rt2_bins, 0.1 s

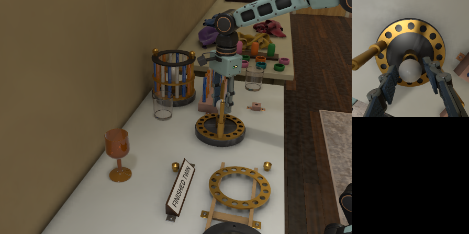R 610 226 120, 0 0 -100, 94 -34 0, 50. Base. Camera 98 1124 669, 54 -67 -51, -78 -62 0

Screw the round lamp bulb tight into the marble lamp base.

0 128 128 128 128 128 172 163 128 128 128
